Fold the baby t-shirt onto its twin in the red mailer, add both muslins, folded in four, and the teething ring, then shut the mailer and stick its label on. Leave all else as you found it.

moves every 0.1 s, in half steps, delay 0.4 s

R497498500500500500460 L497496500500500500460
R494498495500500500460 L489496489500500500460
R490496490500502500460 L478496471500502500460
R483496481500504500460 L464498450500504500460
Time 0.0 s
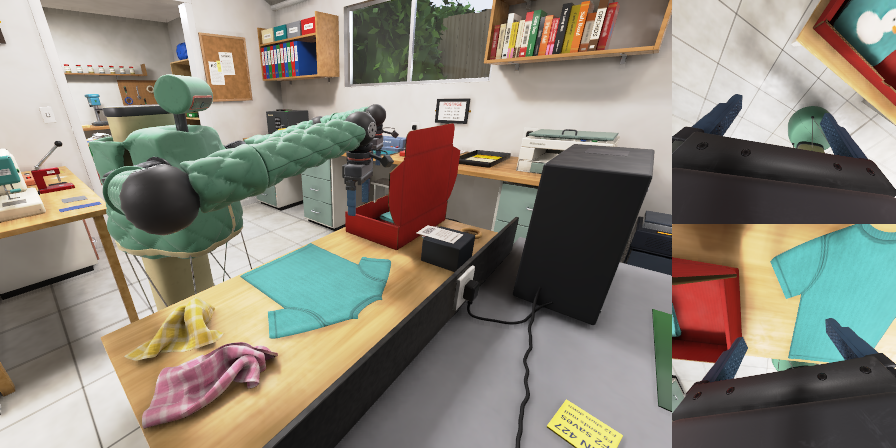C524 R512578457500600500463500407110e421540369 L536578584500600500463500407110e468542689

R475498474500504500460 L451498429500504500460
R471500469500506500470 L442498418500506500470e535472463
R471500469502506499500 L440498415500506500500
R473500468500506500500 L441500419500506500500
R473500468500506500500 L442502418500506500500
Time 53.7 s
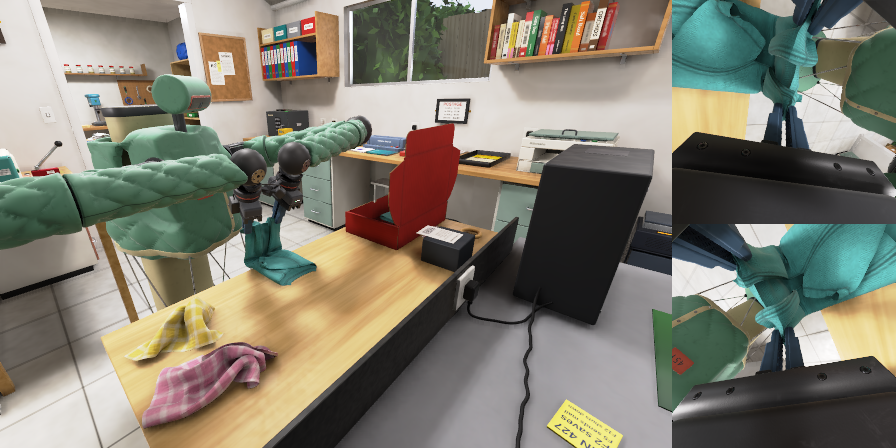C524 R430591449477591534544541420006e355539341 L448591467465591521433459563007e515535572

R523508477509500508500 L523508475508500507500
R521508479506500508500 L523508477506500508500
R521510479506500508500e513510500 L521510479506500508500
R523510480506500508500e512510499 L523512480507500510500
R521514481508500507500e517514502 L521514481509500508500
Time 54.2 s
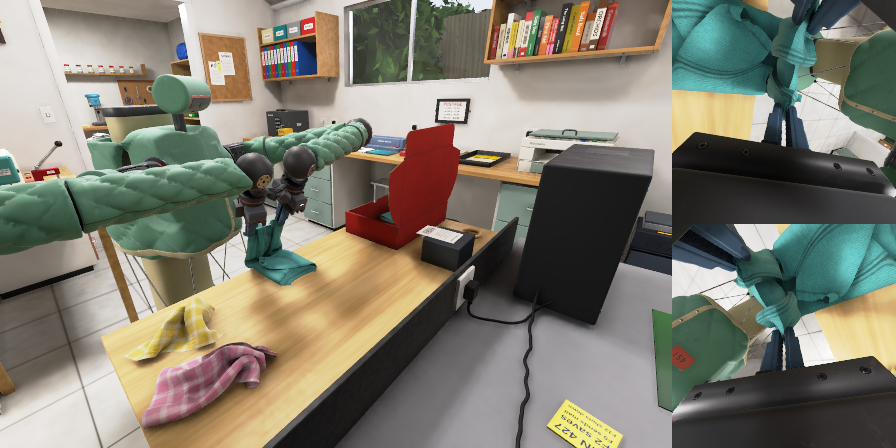C524 R434592445473589538543546422006e355542341 L451592464461589525435454561007e515538568

R521518481509500508500 L521518481508500507500
R519522483509500508500 L519522483508500507500e497524467
R519524483506500508500e520548497 L518524484506500508500
R518524484506500508500e523570497 L516524485506500508500
R516526485507500510500e516578495 L517526487506500508500
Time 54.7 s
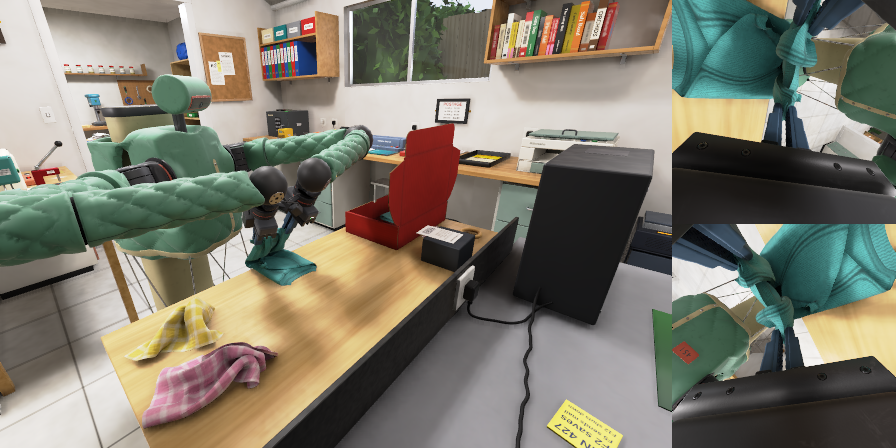C524 R440596439467584543539554426006e357544341 L457596457454583531439445557007e515544562

R515526486509502508500e517574499 L517526487509500508500e498526481
R514528489508502507500e517574499 L516526488509500508500e497538470
R513528490506500508500e518570504 L511528489508500507500e496540468
R513528490506500508500e519568505 L510530490506500508500e497540472
R510524493505500506500e514554505 L510524493505500506500
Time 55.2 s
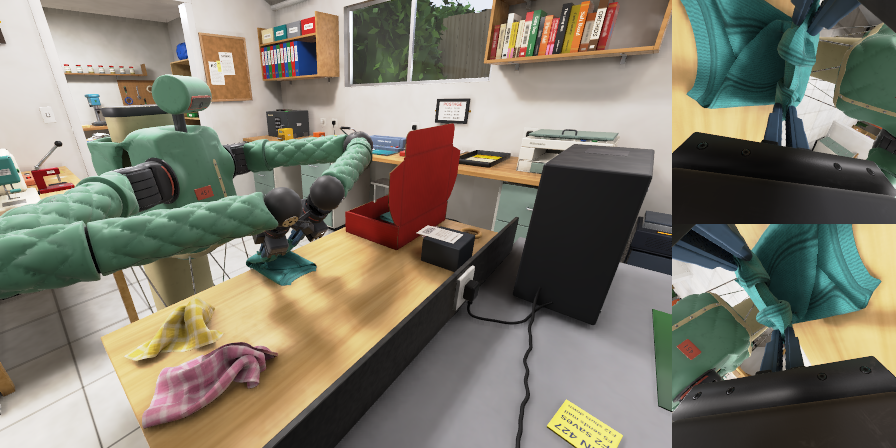C524 R445602434460578549535562430006e361556340 L462603452449578536443437554007e515549556

R506518495505500504500e512544506 L506518495504500505500
hold
hold
L500498503
R500498503
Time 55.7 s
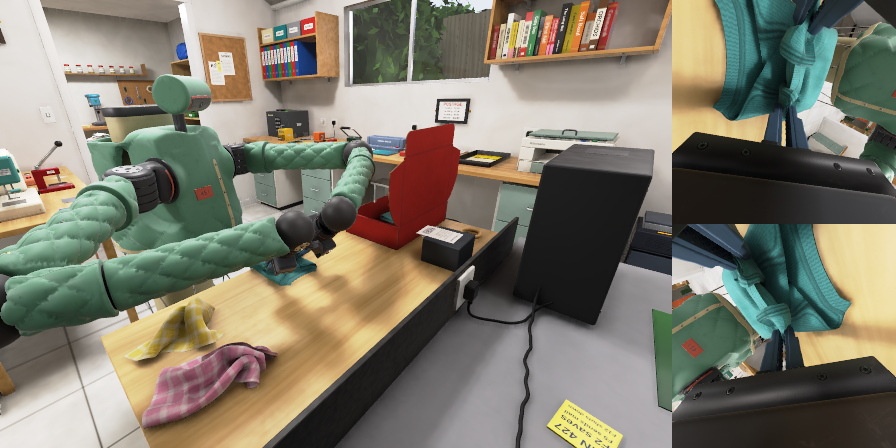C524 R449610430456571554530569434006e363573340 L466611449443571541448430549007e514556551

hold
hold
hold
hold
hold
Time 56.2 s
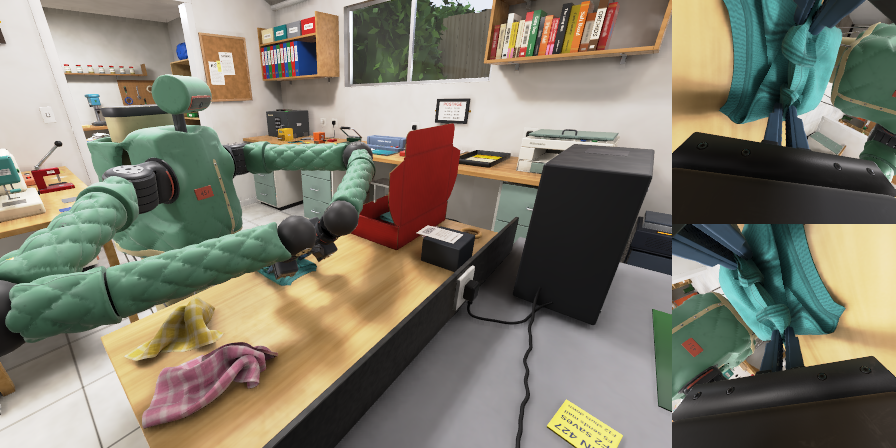C524 R449611430455571555530570435006e363575340 L467612449443571542448429548007e514558551

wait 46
R500496503495500496538 L500496503496500495537
R500494503491500492500 L500494503493500490500
R500490503485502487500 L498492501486500485500
R498492501481502482500 L498492501481500482500
R498492501480502480500 L500492503479500479500
R498494501479502479500 L500492503480500477500e501474514
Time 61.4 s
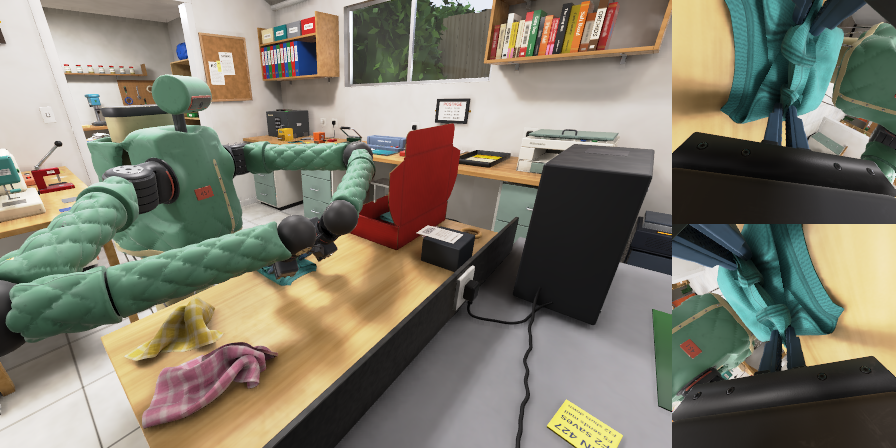C524 R449612430456573553531568433018e363575340 L467612449444572541447431550007e514557551

R501494502479502479500 L498494501480500477500e501476514
R500496500479504479500 L498496501479500479500
R500498503480504480500 L501498502479500479500
R500498503480502480500 L500500503481500479500
R500500503479502479500 L498500501480500477500e501482517
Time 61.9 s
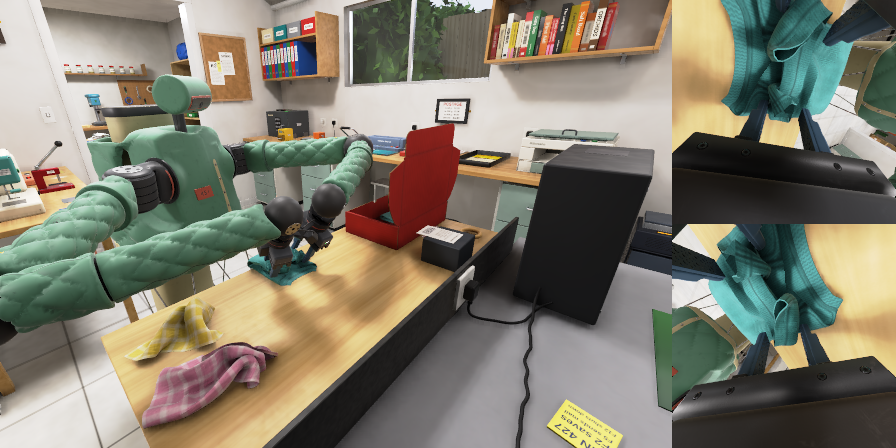C524 R449610430470587540539549422044e361572340 L467611449459587528437451559044e515551556

R498502501479502479500 L500500503479500479500
R497502502480502480500 L500500503480502480500
R500502503480502480500 L500504503481500479500
R500502503484502482500e497494500 L498504501484500482500
R500502503489502489500 L498502501487500487500
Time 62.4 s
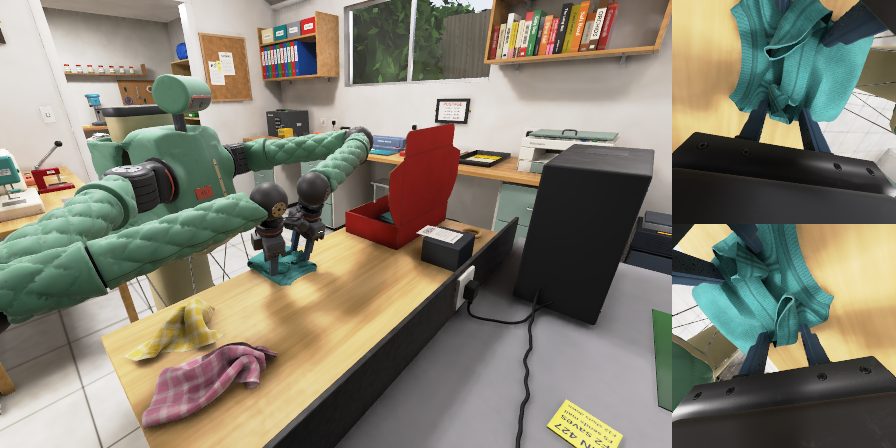C524 R449611430489597523544526414044e358569339 L467611448477597510429476566044e515545562

R498500501494502495500
hold
hold
hold
hold
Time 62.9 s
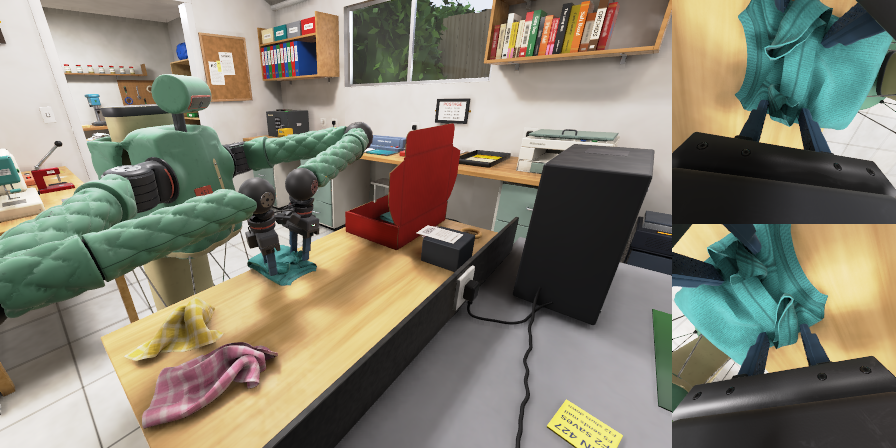C524 R449612430503600509545507411044e357567339 L467612448492600497427496569044e516541567

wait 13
R500498503 L498502504499500498500
L498508504e500506497
L498514504498500497500e502508499
R500498500 L497514502e502512496
R502500499 L497510502496500498500e503512500
R503502498499500498500 L497506502496500498500
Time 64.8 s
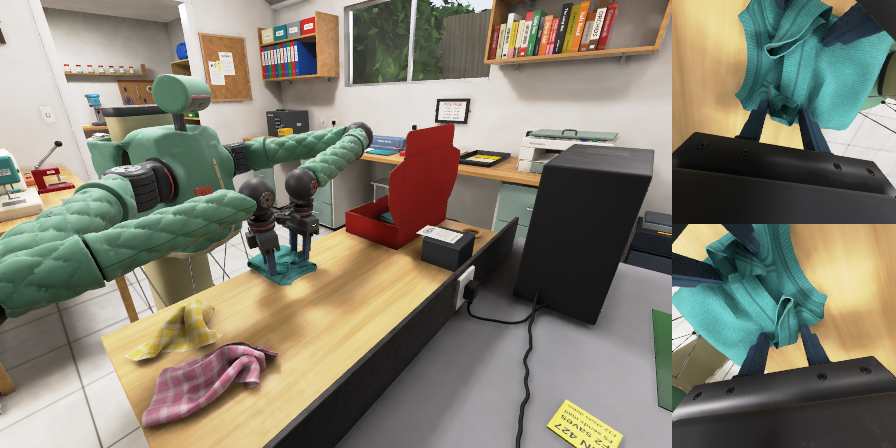C524 R449612430503600509545507411044e357567339 L467613448492600496427496569044e516541567

R508500497499502498500
R510500493498504497500
R514500489
R517498487498504497500
R520498487
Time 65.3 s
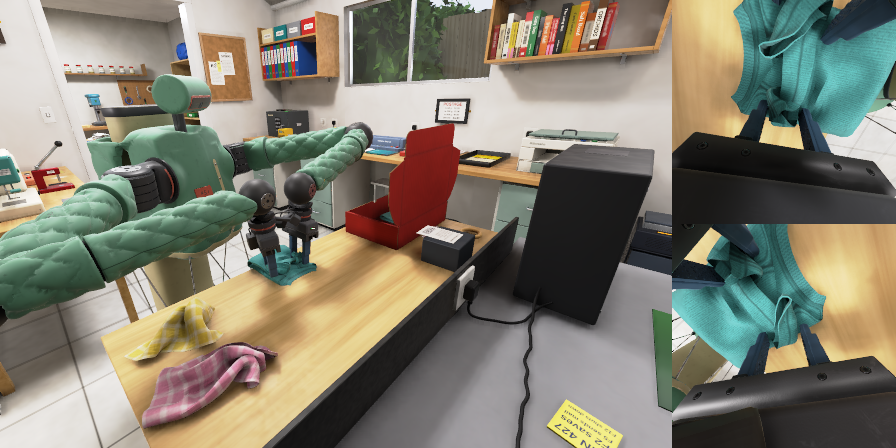C524 R450613429503600509545506411044e357567339 L467616449494600494427499569044e516541568

R519500485499502498500
R517500487499502498500
R517498487
R517498487498504501500
R519498485
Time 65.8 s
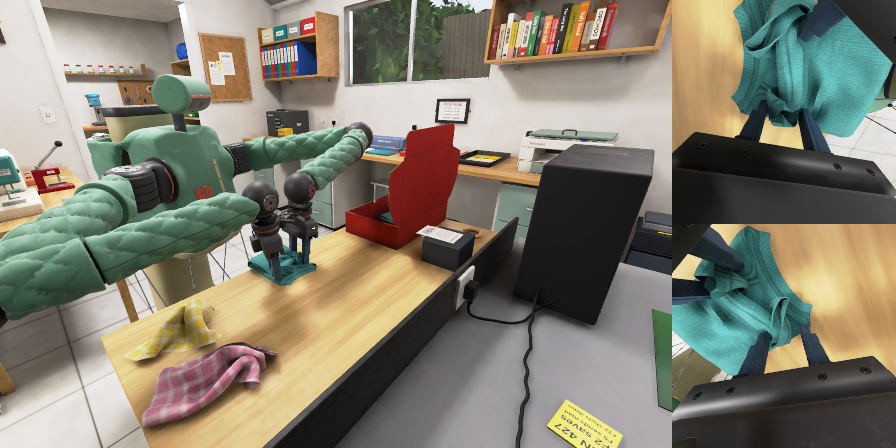C524 R454613426506600507542504409044e358568339 L467616449494600494427500569044e516541568

R520498487500502500500
R520498487
R516498488500502500500e508496501
R511498491e508498501
hold
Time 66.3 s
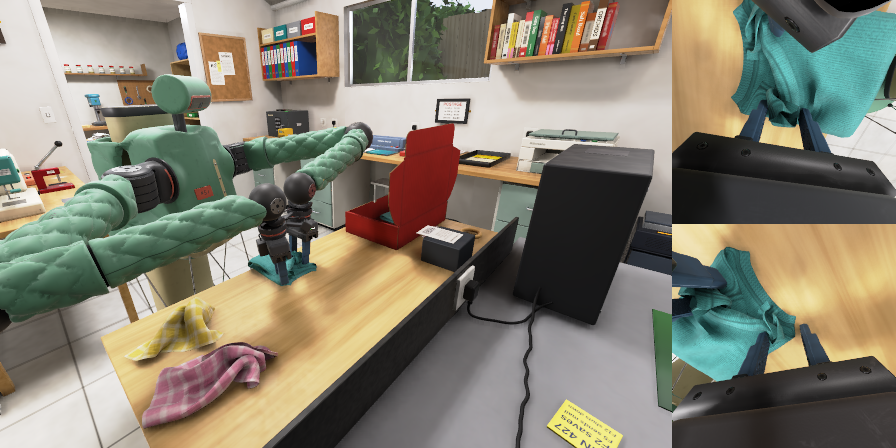C524 R459614422505600506540504408044e359568339 L467616449494600494427500569044e516541568

R501498502
hold
hold
hold
hold
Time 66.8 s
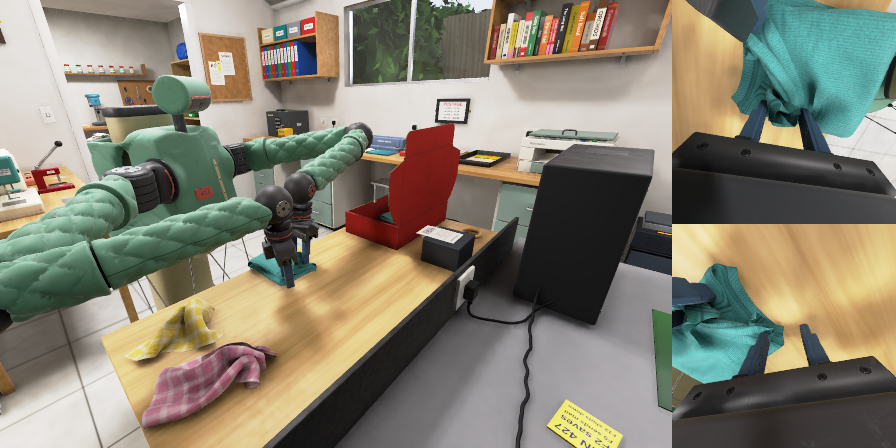C524 R463614419505600507539504408044e360568339 L467616449494600494427500569044e516542568

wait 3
R498500501 L500498503
R498504501 L500494503
R500508503 L498492501
R500508503 L498490501
L500490500
L505492496
L510494493
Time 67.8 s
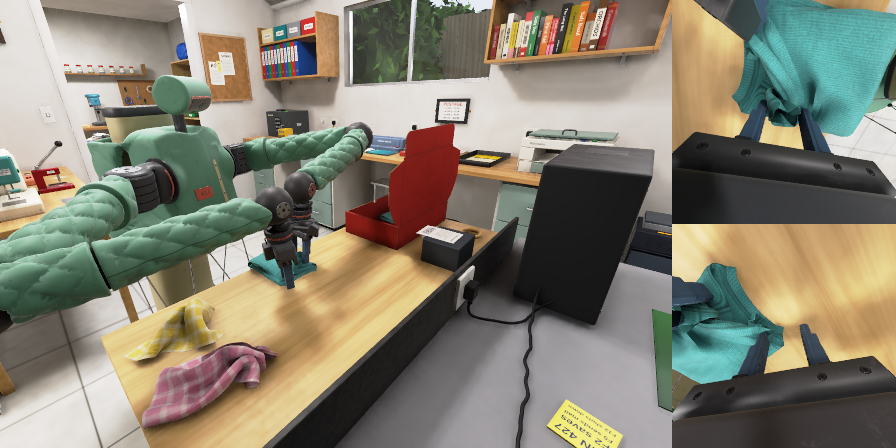C524 R463615419506600507539504408044e360568339 L467615449494600494427500569044e516541568

L514496489
L517496487
L519496485
L517496487
L516498488
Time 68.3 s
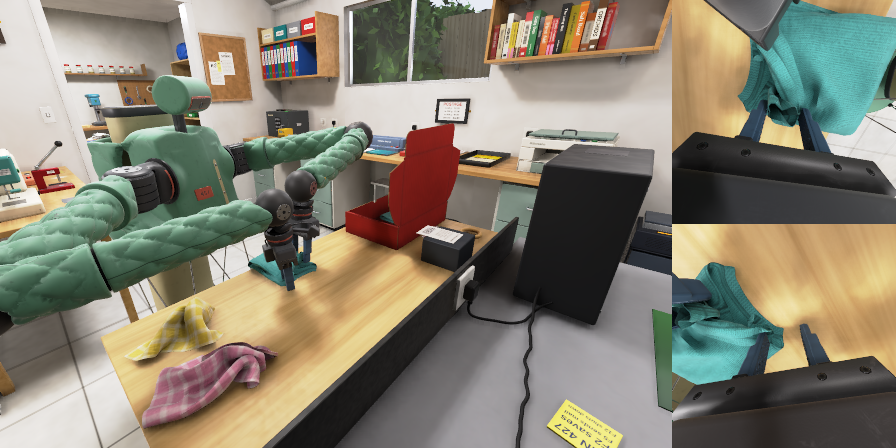C524 R463616419505600507539504408044e360568339 L468614447494600494427500569044e515541568

L515498486e498504481
L516498485
L516496485
L516500488
L517498487
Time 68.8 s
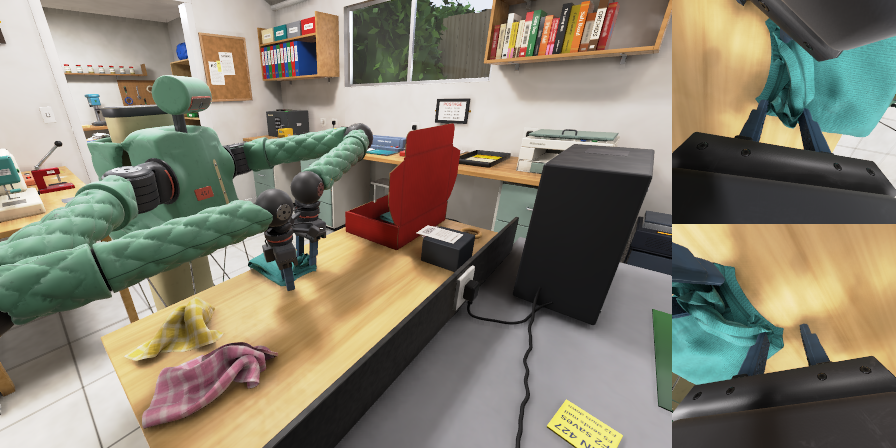C524 R463616419505600507539504408044e360568339 L473614443494600494427500569044e515542566

L517498487
L513498487
L511498491
hold
hold
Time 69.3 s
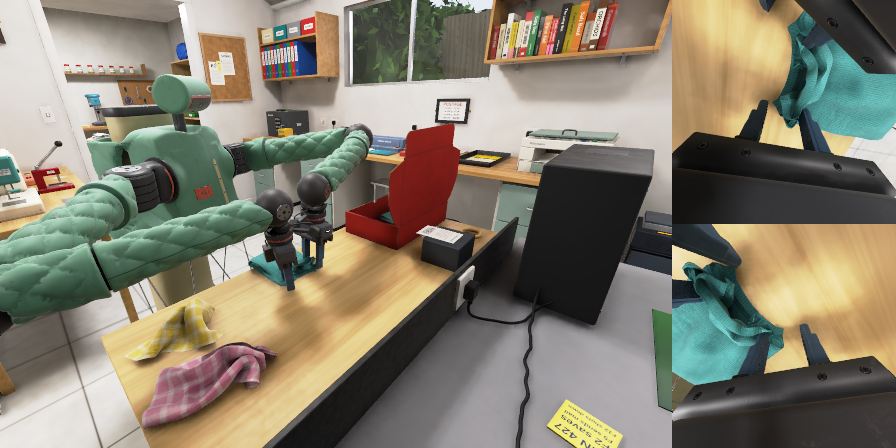C524 R463616419505600507539504408044e360568339 L478614439494600494427500569044e515542563

hold
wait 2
L500500500
L500502500
L500504500
R500500503 L501506502
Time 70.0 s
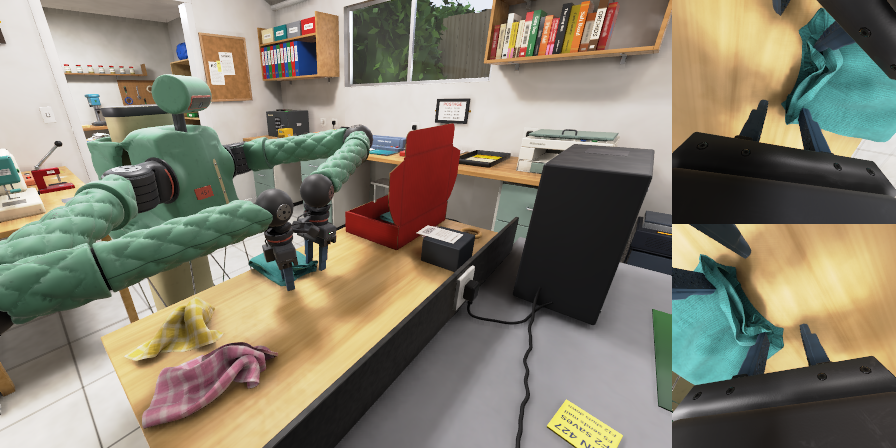C524 R463616419505600507539504408044e360568339 L479614437494600494427500569044e515543562

R498500504 L500506503
L500506503
R495498506 L495502506
R490498510 L492500509
R489498511 L490500510
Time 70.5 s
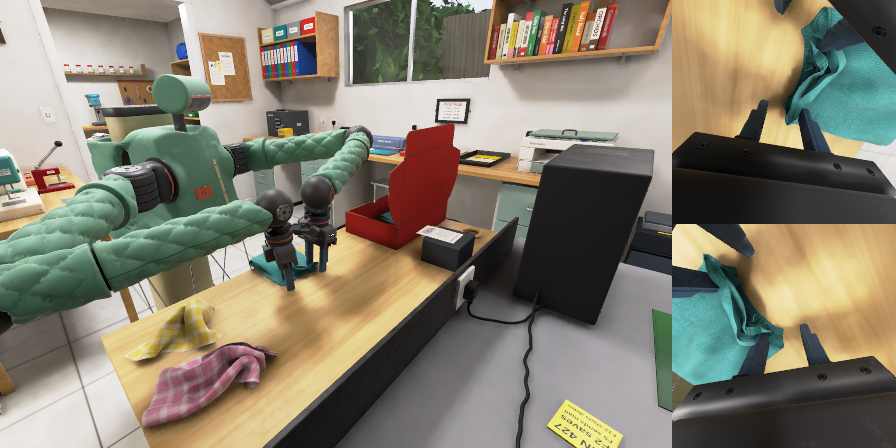C524 R463617419505600507539504408044e360568339 L480616437494600494427500569044e515544561

R489498511 L489500511
R489498511 L489500511e500500500
R489498511 L490500510
R492498509 L492500509
R495500506 L492500509
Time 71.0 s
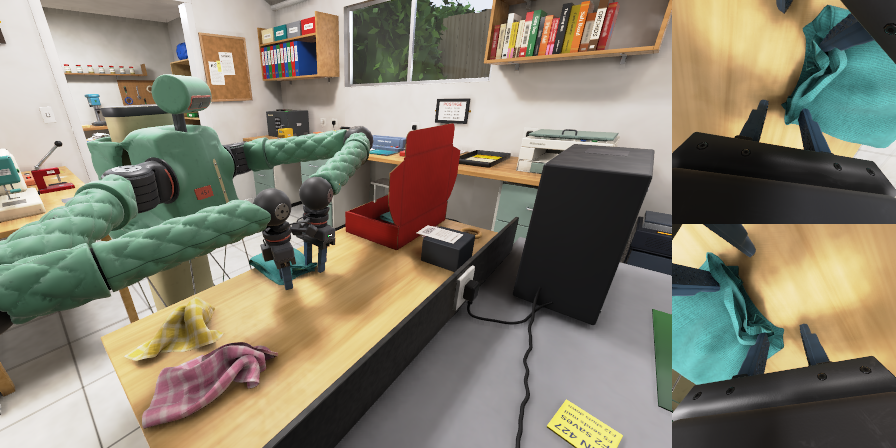C524 R461616420506600507539504408044e360568339 L478616438494600494427500569044e515544562

R496500505
R498498504
hold
hold
hold
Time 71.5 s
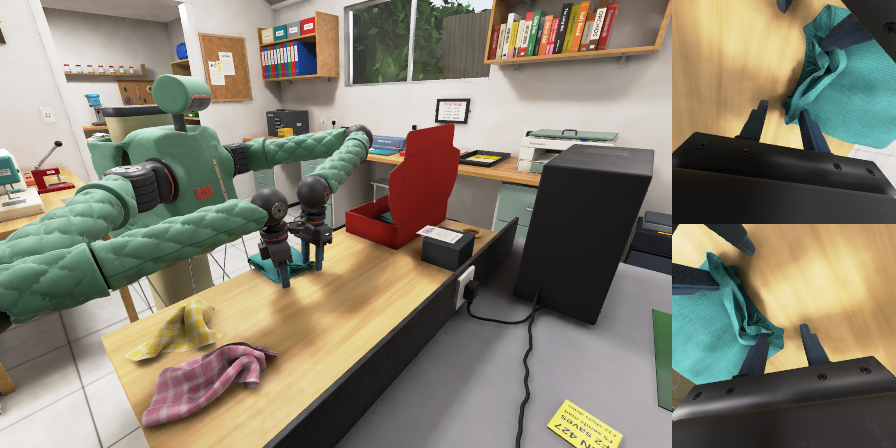C524 R459617422506600507539504408044e359568339 L477616440494600494427500569044e515543563

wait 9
R500492503 L497494502
R500482503e503486500 L497482502e501492492
R500466503e503470500 L498468504e501474492
R500450503e503454500 L500452503e500458493
R498442504e503456500 L498444504e500460493
R500440503e504456502 L498440501e500460493
R498444501e503456500 L498442501e500460493
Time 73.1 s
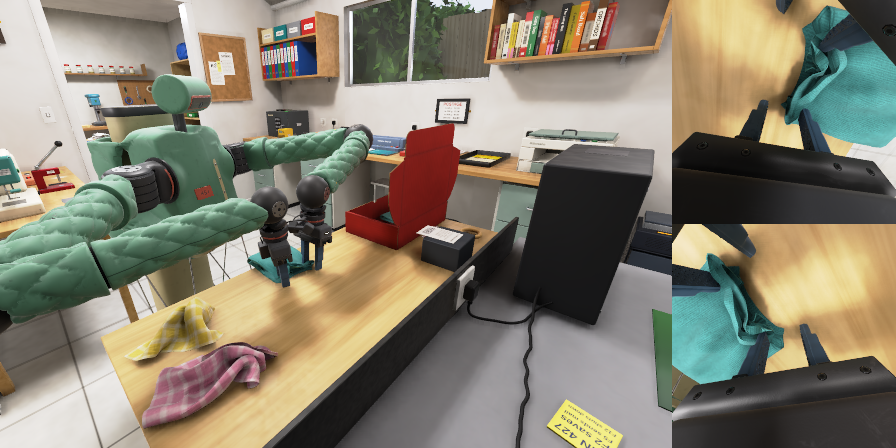C524 R459615422505600507539504408044e359567339 L476615440494600494427500569044e515542563

R498452501e503460500 L498452501e500464493
R500458503e503464500 L500458503e500468493
R500460503e506466501 L500460503e501472492
R500454503e504462502 L500454503e501468492
R500450503e503458500 L498450501e501462492
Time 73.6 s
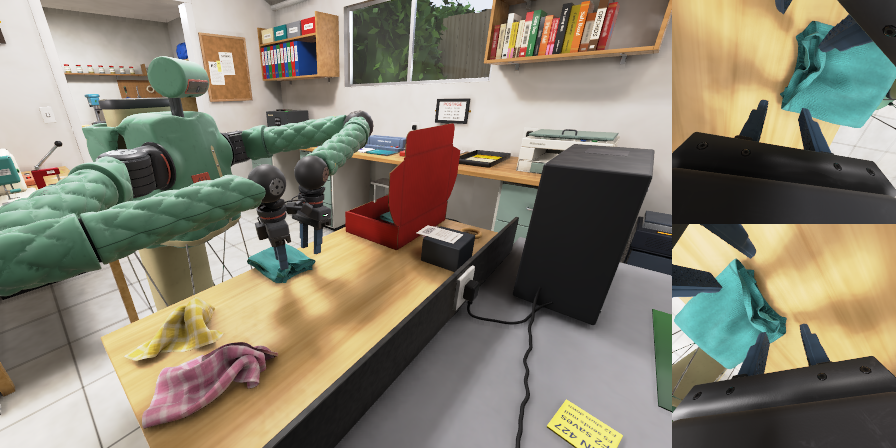C524 R459602422506600507539504408044e359555339 L476602440494600494427500569044e515529564

R498452504e503458500 L498450501e501462492
R497458502e503460500 L498458501e501466492
R498468501e503466500 L500468503e501472492
R500482503e502484499 L498484504
hold
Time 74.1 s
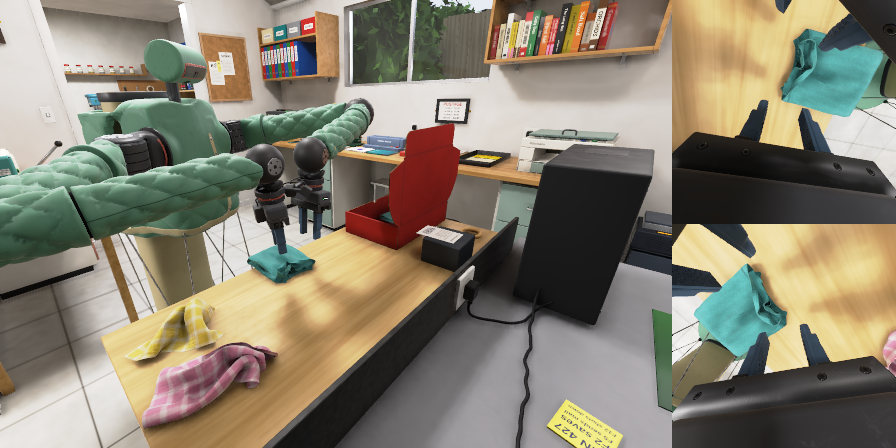C524 R459590422506600507539504408044e359543339 L477590440494600494427500569044e515518564

hold
hold
hold
R491494492500508500500 L489496509496500495506
R484492479498514501500 L478498514491500489500
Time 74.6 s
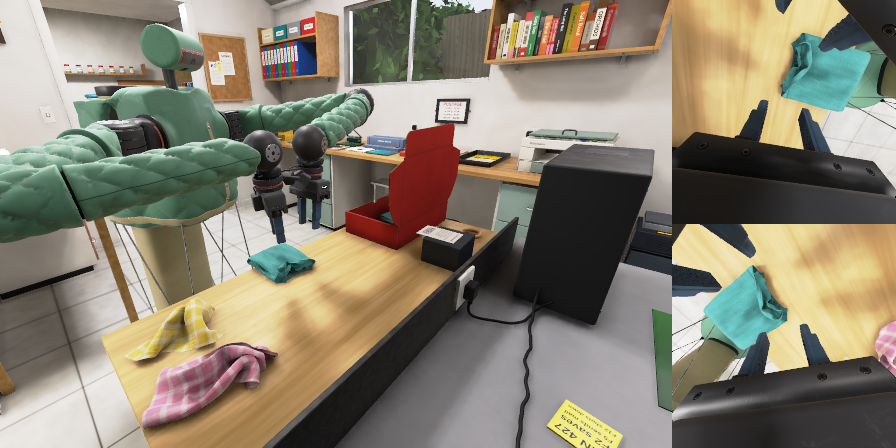C524 R459584422506600507539504408044e359536339 L476584440494600494427500569044e515511563

R473490465497522502500 L465500520485500481500
R468488454498526504500 L455502524482500476500
R464486450498530504500 L451506528481500475500
R466486448498532504500 L452508526479500476500
R467488450498532504500 L454510525479500476500e496492495
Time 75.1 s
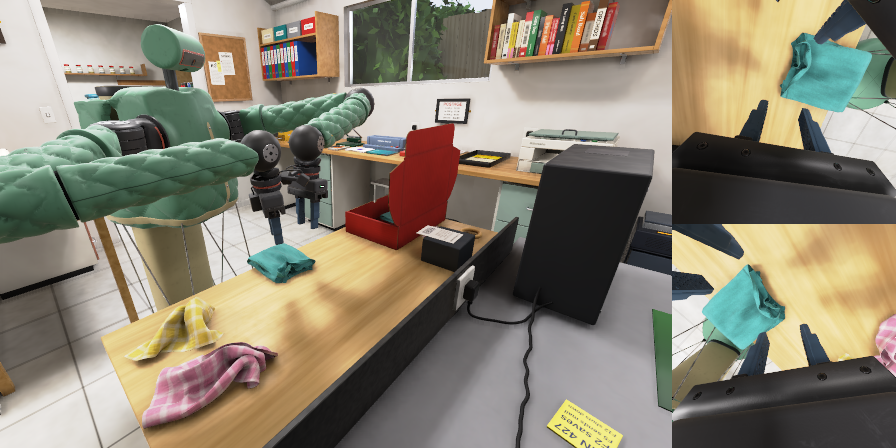C524 R458584420506600506534504406044e356536339 L474585441497600491427504569049e515510565

R468488452498530504500 L455512527481500475500e496492488
R466488453498530504500 L454512525481498475500e497500480
R465488454498532504500 L454516525482498476500e499508476
R465488454498532501500 L451520525482498476500
R468488454498530501500 L453524524482498476500
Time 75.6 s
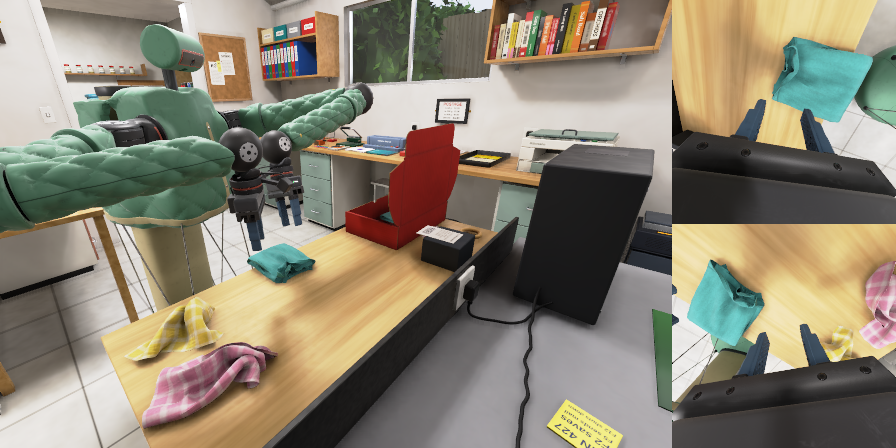C524 R449582407504600504508503400044e341535338 L463587447519595474431532565050e515505567

R468488454498532501500e455490504 L453528524482498476500
R468488454498532504500 L453532524481498475500
R467488457497532502500 L457534523481498475500
R467488457498532501500 L459536522481498475500
R466488456498532501500 L462536519479498476500
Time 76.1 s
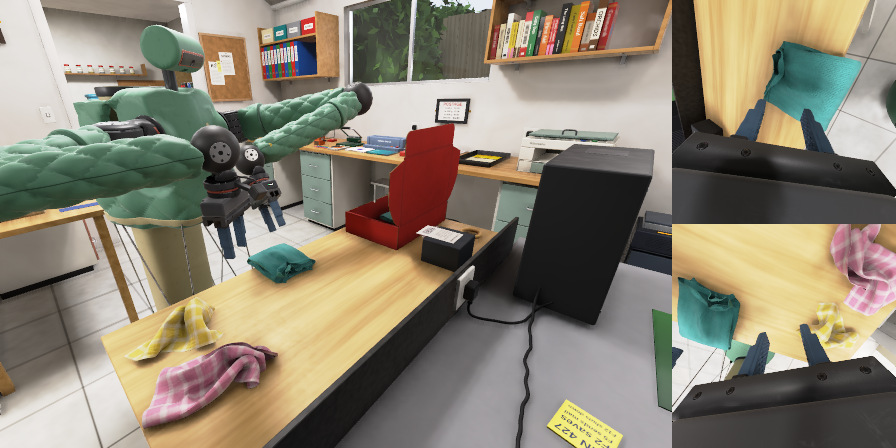C524 R441579394502600502480502402044e327533338 L451592453539582459440557556050e514506559

R464488457498532501500 L465538520480498477500
R464490457498532501500 L469542519480500477500
R466490458500532500500 L474544515481500479500e476552433
R472492466500526500500 L481538512484500482500
R477494477500518500500 L486528508487500487500
